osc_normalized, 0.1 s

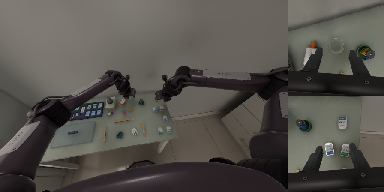R 531 -190 144, 43 8 -90, 16 -99 -1, 54. L 630 19 87, 37 -13 -92, -35 -94 0, 54. Base. Head -9 50. Camera 133 -13 666, 63 -10 -77, -15 -99 0

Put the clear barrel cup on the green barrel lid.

[0.000, 0.000, 0.000, 0.000, 0.000, 0.000, 0.02, 0.015, -0.004, -0.045, 0.000, 0.000, 0.000, 0.01, 0.000, 0.000, 0.000, 0.000, 0.000]
